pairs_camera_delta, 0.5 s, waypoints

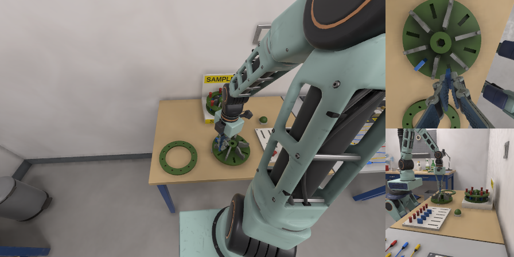R 134 74 668, 1 65 76, 54 64 -55, 7. Base. Camera 1462, 0 -65 -76

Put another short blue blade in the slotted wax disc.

position x=+0 y=+19 z=+22 rotation rx=+0.2 ry=-0.4 rz=+0.3 grip=-7 | base forward=+0 left=+0 turn_left=+0.0
